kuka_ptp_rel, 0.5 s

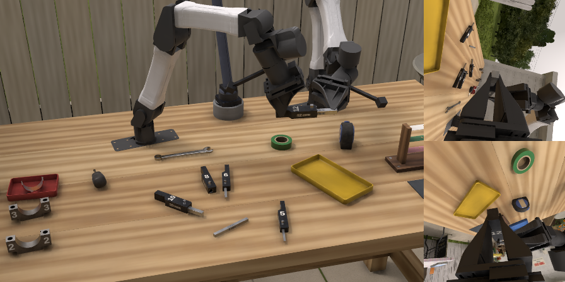R joints 40 22 67 69 71 -21, 354 -3 176, 7 48 -88, -91 39 14, 18. L joints 14 -17 154 -37 48 -96, 409 127 179, 55 -83 -14, 10 -10 99, 11. Camera 1518 -643 840, -81 31 -50, 37 93 -2

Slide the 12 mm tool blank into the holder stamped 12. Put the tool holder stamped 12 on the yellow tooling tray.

R: PTP_REL {A1 0.00, A2 0.00, A3 -0.36, A4 0.95, A5 0.10, A6 -0.04}
R: GRIP(7.7)
L: PTP_REL {A1 3.66, A2 -0.48, A3 0.75, A4 -0.90, A5 3.50, A6 1.16}
L: GRIP(6.3)
